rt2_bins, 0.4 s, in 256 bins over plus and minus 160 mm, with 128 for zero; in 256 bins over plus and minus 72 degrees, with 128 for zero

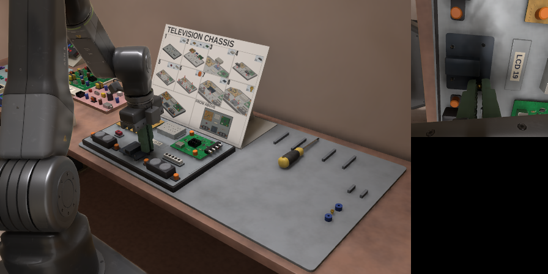R 449 206 750, 0 0 -100, 99 17 0, 6. Base. Camera -167 -620 1355, 61 61 -50, 68 -73 -7

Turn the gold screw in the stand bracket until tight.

0 129 128 128 128 128 40 255 128 128 128
